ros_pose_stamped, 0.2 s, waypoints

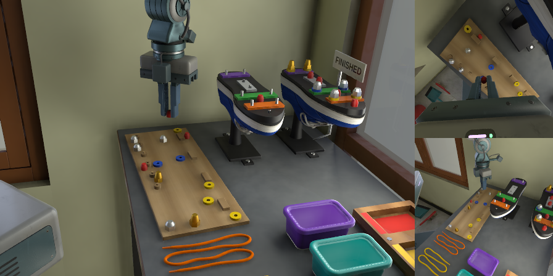R 553 -17 882, 1 0 -100, 21 -98 0, 13. Base. Camera -107 -527 1229, 76 47 -44, 54 -84 3
pose: {position: {x: 0.5535, y: -0.0165, z: 0.8818}, orientation: {x: 0.994, y: 0.106, z: 0.005, w: 0.002}}
gripper: {position: 0.0126}
base: {forward: 0.0000, left: 0.0000, turn_left: 0.000}

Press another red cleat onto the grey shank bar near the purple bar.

pose: {position: {x: 0.5874, y: -0.0444, z: 0.9147}, orientation: {x: 1.000, y: 0.024, z: 0.005, w: 0.002}}
gripper: {position: 0.0000}
base: {forward: 0.0002, left: 0.0000, turn_left: 0.000}
